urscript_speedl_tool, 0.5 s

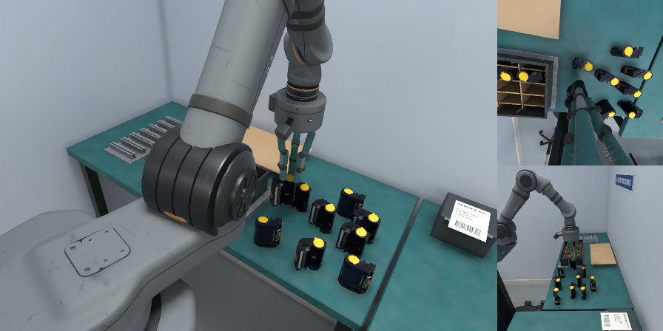R 116 466 622, 0 100 1, 96 0 27, 21. Base. Camera 613, 2 58 81, 100 -4 0

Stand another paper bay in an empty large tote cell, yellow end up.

speedl(in_tool([0.161, -0.125, -0.080, 0.00, 0.01, 0.55]), a=5)
rq_move(222)
set_base([0.000, 0.000, 0.000])
